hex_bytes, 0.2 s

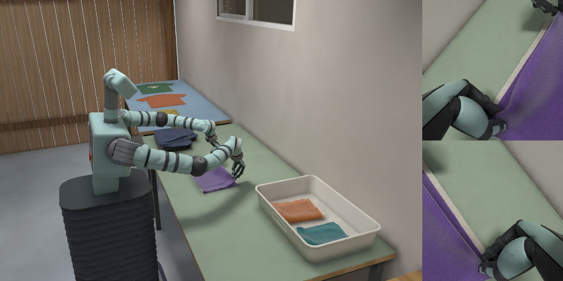R 105 887 1633, -34 93 -13, 77 35 53, 0, tips 11 24 104, 17 35 103, 3 39 106. L -2 884 1830, -32 94 -13, -93 -34 -14, 0, tips 13 -26 104, 18 -39 104, 3 -38 105. Base. Camera 939, -1 38 92, 100 3 0

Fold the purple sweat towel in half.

7E08B086182A80C7FFFF78008008008008008008008008007DD7678367DD80A801FFF800800800800800800800800800800800800
